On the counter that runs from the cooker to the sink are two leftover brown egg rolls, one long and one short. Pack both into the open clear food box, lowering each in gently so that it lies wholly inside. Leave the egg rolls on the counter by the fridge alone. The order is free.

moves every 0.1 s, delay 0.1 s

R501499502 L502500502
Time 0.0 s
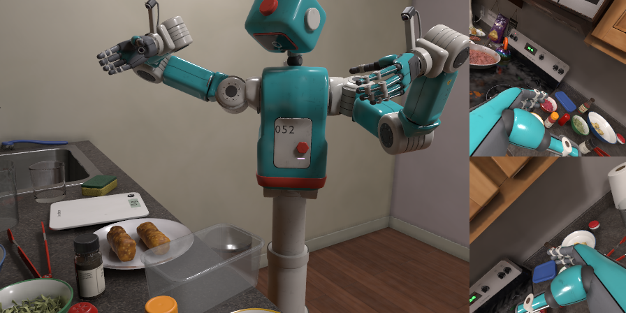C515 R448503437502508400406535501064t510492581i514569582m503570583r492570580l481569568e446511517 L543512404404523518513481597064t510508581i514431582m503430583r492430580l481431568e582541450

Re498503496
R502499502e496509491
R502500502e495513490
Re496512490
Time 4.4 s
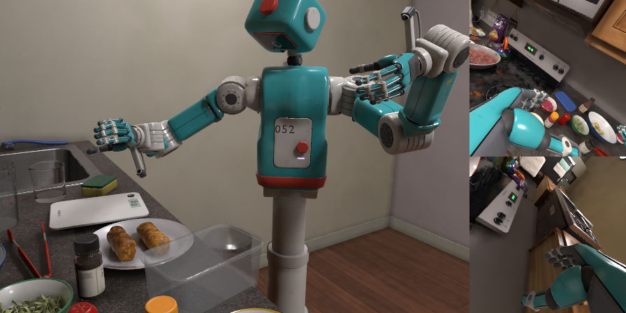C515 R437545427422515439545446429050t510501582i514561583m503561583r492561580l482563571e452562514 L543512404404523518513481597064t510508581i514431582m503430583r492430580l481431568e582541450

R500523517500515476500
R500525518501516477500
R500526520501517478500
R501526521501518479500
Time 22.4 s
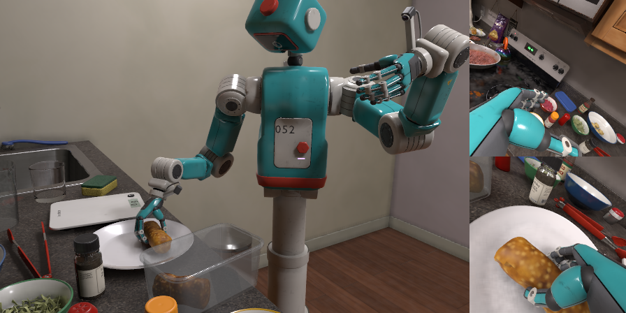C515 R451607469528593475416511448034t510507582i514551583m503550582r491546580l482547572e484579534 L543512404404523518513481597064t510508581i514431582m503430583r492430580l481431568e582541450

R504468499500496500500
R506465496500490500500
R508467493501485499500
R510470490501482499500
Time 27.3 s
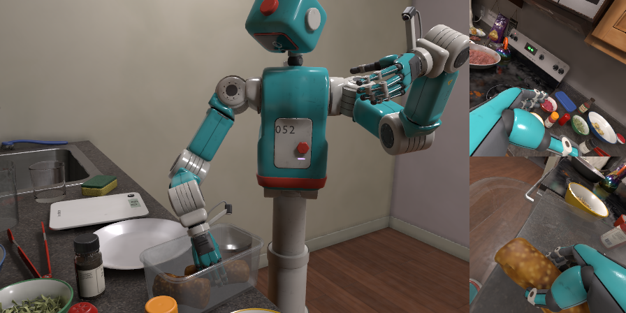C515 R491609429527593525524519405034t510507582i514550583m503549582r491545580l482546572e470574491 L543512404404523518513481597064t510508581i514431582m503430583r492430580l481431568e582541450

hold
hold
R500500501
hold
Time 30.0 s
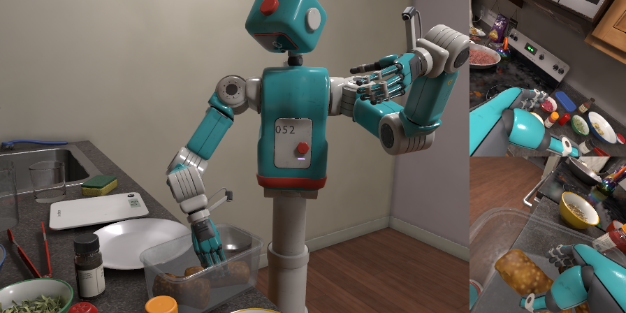C515 R491596428527593525524519405053t510499582i514562583m503562582r491563580l482563571e468571488 L543512404404523518513481597064t510508581i514431582m503430583r492430580l481431568e582541450

R502451503
R502454511
R503459523
R503465531
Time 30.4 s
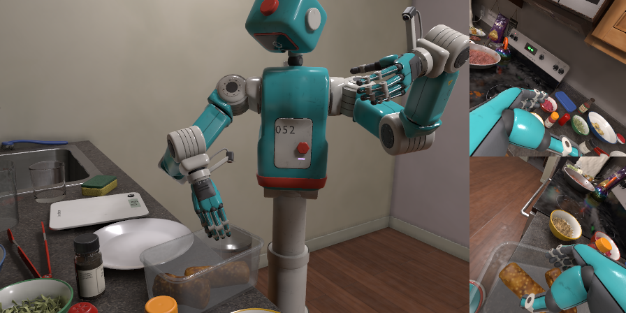C515 R492577432527593525524519405053t510499582i514562583m503562582r491563580l482563571e465566485 L543512404404523518513480597064t510508581i514431582m503430583r492430580l481431568e582541450

R502473532e486492509
R502481527e483489509
R502487519e487489506
R502492511e493493503
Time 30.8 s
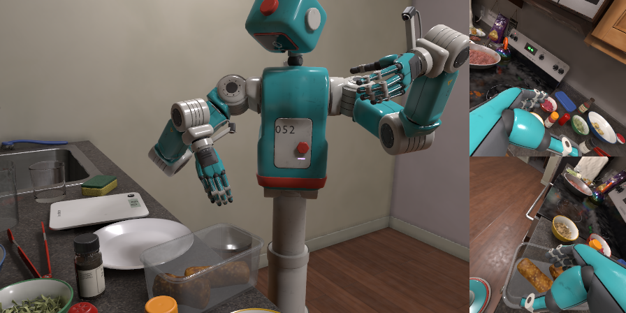C515 R493568442527593525524519405053t510499582i514562583m503562582r491563580l482563571e458562489 L543512404404523518513481597064t510508581i514431582m503430583r492430580l481431568e582541450

R501497505
hold
hold
hold
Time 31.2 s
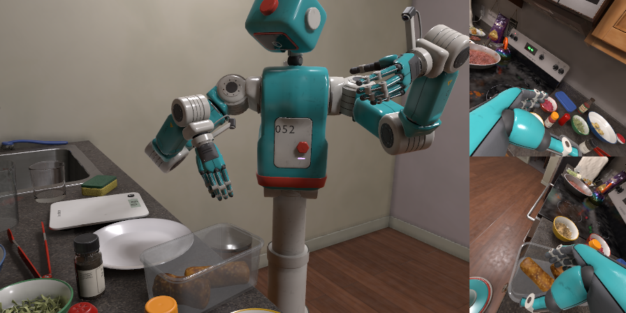C515 R493567443527593525524519405053t510499582i514562583m503562582r491563580l482563571e457562490 L543512404404523518513481597064t510508581i514431582m503430583r492430580l481431568e582541450

R501499502
hold
hold
hold
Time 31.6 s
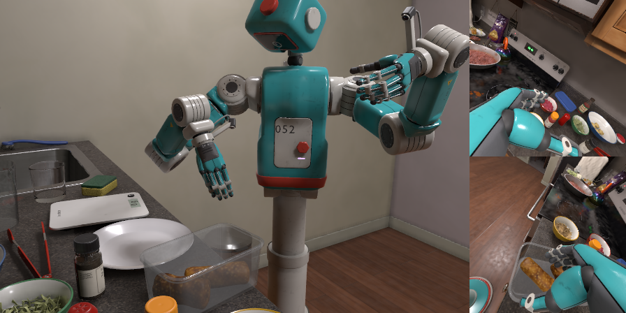C515 R493567443527593525524519405053t510499582i514562583m503562582r491563580l482563571e457562490 L543512404404523518513481597064t510508581i514431582m503430583r492430580l481431568e582541450

hold
hold
hold
hold
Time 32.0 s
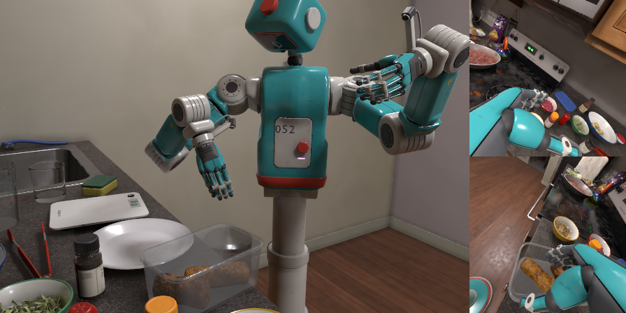C515 R493567443527593525524519405053t510499582i514562583m503562582r491563580l482563571e457562490 L543512404404523518513481597064t510508581i514431582m503430583r492430580l481431568e582541450

done
